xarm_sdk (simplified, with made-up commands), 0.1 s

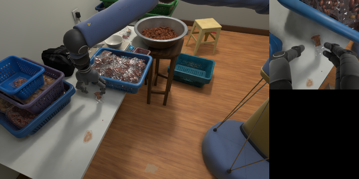R 1000 -414 76, -2 -14 -99, -97 26 -2, 61, tips 0 -43 177, 15 41 178, -15 41 178. Camera 938 213 726, -18 -64 -74, -95 30 -3
arm.set_servo_cartesian([999.8, -414.4, 76.3, -179.1, -8.0, -105.2])
arm.set_gripper_position(343)
arm.move_thumb(0.0, -42.7, 176.8)
arm.move_index(15.2, 41.2, 177.9)
arm.move_middle(-15.2, 41.2, 178.0)

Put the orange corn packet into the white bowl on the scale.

arm.set_servo_cartesian([995.3, -415.5, 68.5, -179.8, -6.6, -111.4])
arm.set_gripper_position(344)
arm.move_thumb(0.0, -43.3, 176.8)
arm.move_index(15.2, 41.5, 177.8)
arm.move_middle(-15.2, 41.5, 177.9)
